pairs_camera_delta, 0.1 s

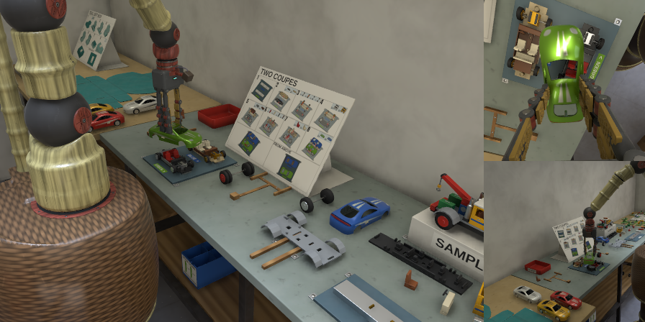R -221 -119 1367, 0 89 45, -54 38 -75, 45. Base. Camera 647, 1 -89 -46

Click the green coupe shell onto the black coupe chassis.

position x=-6 y=+17 z=-21 rotation rx=-0.3 ry=+13.1 rz=+6.6 grip=-18 | base forward=+0 left=+0 turn_left=+0.0
